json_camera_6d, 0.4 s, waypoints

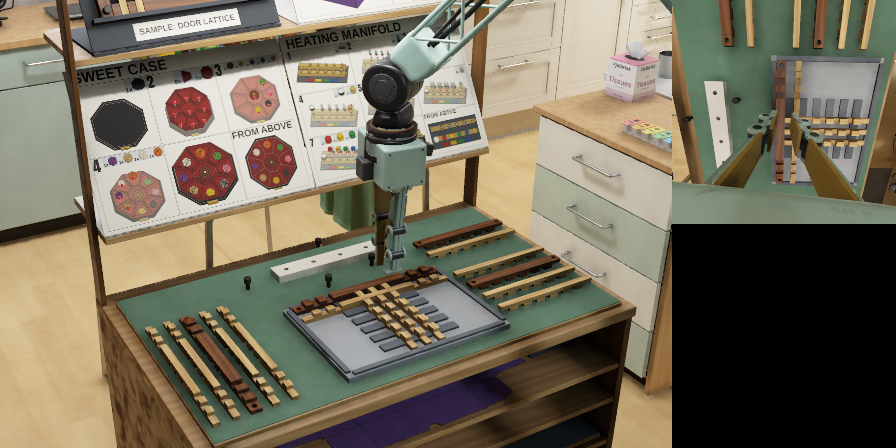R 97 61 1779, 0 89 45, 39 42 -82, 26. Base. Camera 950, 0 -89 -45
{"arm": {"position": [0.097, 0.061, 1.779], "rotation": [0.923, -0.173, 0.344, 0.385, 0.416, -0.823], "gripper": 0.026}, "base": [0.000, 0.000, 0.000]}

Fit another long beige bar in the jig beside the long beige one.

{"arm": {"position": [0.024, 0.100, 1.703], "rotation": [0.994, 0.042, -0.100, -0.109, 0.447, -0.888], "gripper": 0.018}, "base": [0.000, 0.000, 0.000]}
